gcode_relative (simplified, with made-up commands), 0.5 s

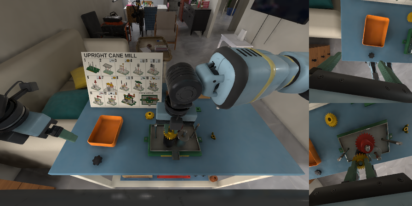R 379 -60 148, -1 1 -100, -5 -100 -1, 23. L 342 311 185, 16 -2 -99, -18 -98 -1, 110. Base. Head 0 48. Camera 184 0 509, 67 0 -74, 0 -100 0

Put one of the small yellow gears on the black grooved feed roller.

T1 G91 G1 X0.4 Y0.1 Z-22.0 A0.0 B0.0 C0.0 S0.0
